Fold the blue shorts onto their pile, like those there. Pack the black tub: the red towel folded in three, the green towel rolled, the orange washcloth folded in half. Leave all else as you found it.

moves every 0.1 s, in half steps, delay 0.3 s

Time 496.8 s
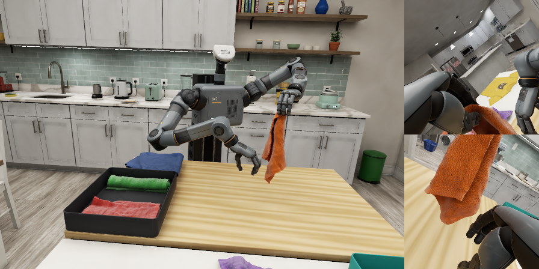C516 R555611504513599511594491468041t517518623i526576625m506575625r485576621e451595548 L588552518474587458546549574002t519458622i525440625m506442625r487446621e640504637

R524484491514498499500
R527482490513498501500
R531484490514498499500
R531484490514498499500
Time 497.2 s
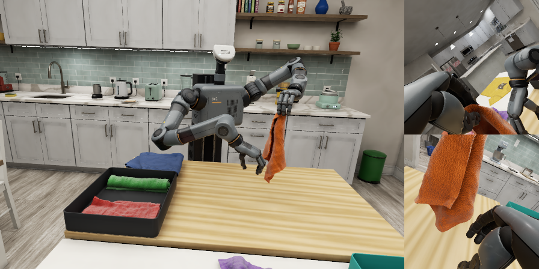C516 R560607501513597523595494470041t517518623i526576625m506575625r485576621e459593542 L588552517474587458546549574002t519458622i525440625m506442625r487446621e640504637

R530484492514498499500
R526484495513498501500
R524488498512498500500
R521490500509500501500
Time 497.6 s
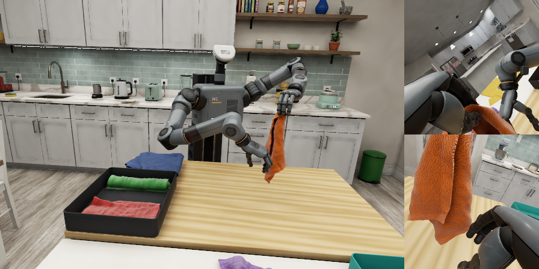C516 R566603499512594533596498471041t517518623i526576625m506575625r485576621e467590537 L588552517474587458546549574002t519458622i525440625m506442625r487446621e640504637

R517494503505500499500
R509498508503500499500
R506500517
R505502526
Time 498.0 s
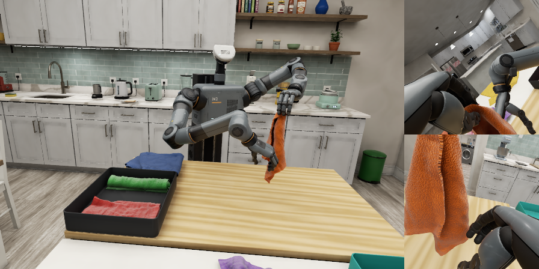C516 R571601500512591540596500472041t517518623i526576625m506575625r485576621e472588535 L588552517474587458546549574002t519458622i525440625m506442625r487446621e640504637

R506504529
R503506530
R502504524
R501504519
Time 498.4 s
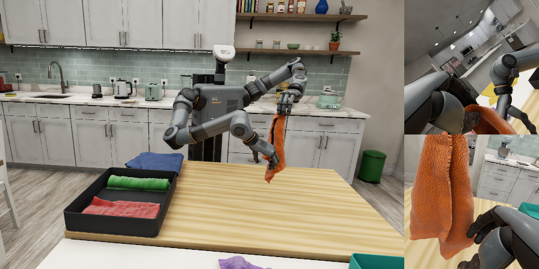C516 R572602504512591540596500472041t517518623i526576625m506575625r485576621e472590536 L588552517474587458546549574002t519458622i525440625m506442625r487446621e640504637

hold
hold
hold
hold
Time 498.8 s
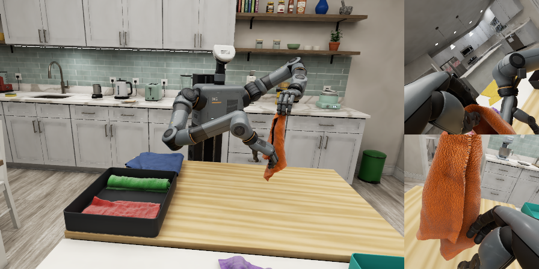C516 R573603508512591540596500472041t517518623i526576625m506575625r485576621e470591538 L588552517474587458546549574002t519458622i525440625m506442625r487446621e640504637

hold
hold
hold
hold
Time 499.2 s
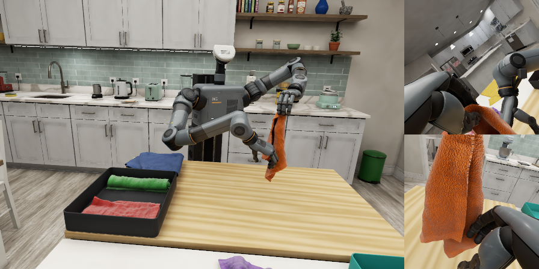C516 R572603508512591540596500472041t517518623i526576625m506575625r485576621e470591538 L588552517474587458546549574002t519458622i525440625m506442625r487446621e640504637

hold
hold
hold
hold
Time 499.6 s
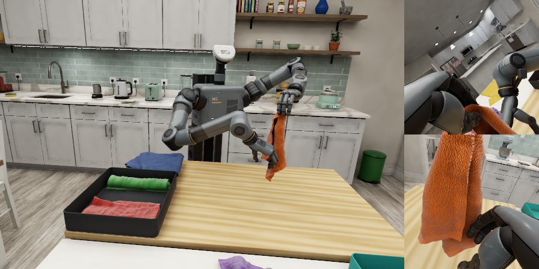C516 R573602508512591540596500472041t517518623i526576625m506575625r485576621e470591537 L588552517474587458546549574002t519458622i525440625m506442625r487446621e640504637

hold
hold
hold
hold
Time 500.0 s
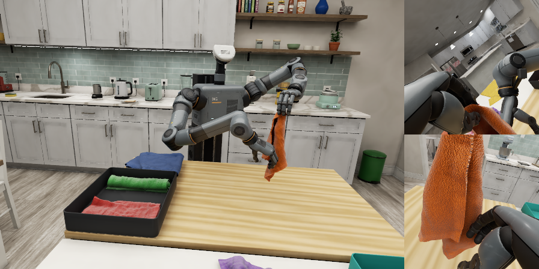C516 R573602508512591540596500472041t517518623i526576625m506575625r485576621e470591537 L588552517474587458546549574002t519458622i525440625m506442625r487446621e640504637

hold
R501498505
R501498510
R501500514
R502500517
R503498518
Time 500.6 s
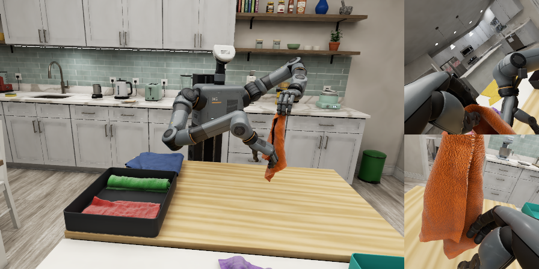C516 R573602509512591540596500472041t517518623i526576625m506575625r485576621e470592538 L588552517474587458546549574002t519458622i525440625m506442625r487446621e640504637

R503498518
R502498517
R502498517
R503498515502498501500
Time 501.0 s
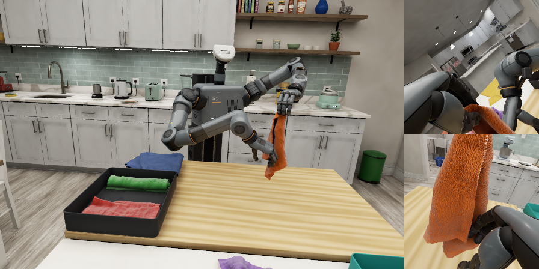C516 R573602513512591540596500472041t517518623i526576625m506575625r485576621e470592538 L588552517474587458546549574002t519458622i525440625m506442625r487446621e640504637

R504498516
R503498515
R501498514
R501498510
